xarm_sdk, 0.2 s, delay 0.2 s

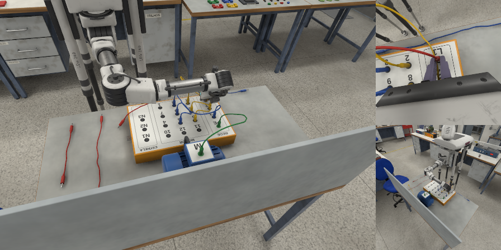R 508 396 83, -56 3 -83, 0 100 3, 11. Base. Camera 1209 63 746, -63 23 -74, 29 96 5
arm.set_servo_cartesian([508.3, 396.5, 83.5, 178.0, -33.8, -178.9])
arm.set_gripper_position(83)
base.move(0.0, 0.0, 0.0)

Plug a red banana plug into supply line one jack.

arm.set_servo_cartesian([509.4, 396.8, 82.6, 177.7, -33.3, -178.8])
arm.set_gripper_position(236)
base.move(0.0, 0.1, 0.0)
